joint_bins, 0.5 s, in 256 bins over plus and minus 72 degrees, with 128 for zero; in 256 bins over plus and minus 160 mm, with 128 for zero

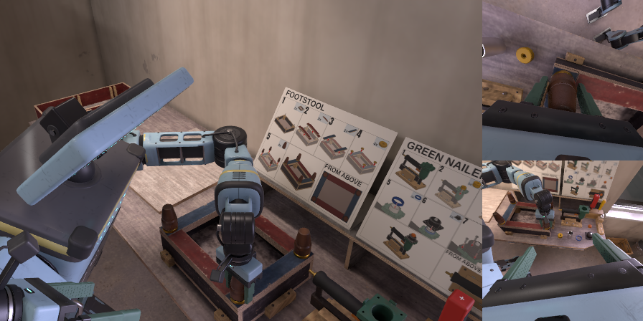R joints 60 77 38 134 -55 91 -2, 293 -303 464, 59 59 -56, 80 -53 28, 110. L joints 118 15 -94 100 -90 86 -45, 446 4 125, 0 0 -100, -75 66 0, 56. Torso joints 402. Base. Camera 513 -632 923, -8 84 -54, 100 9 -1

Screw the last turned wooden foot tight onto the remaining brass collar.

128 128 128 128 128 128 128 255 129 128 127 128 129 127 234 130 128 128 128 128
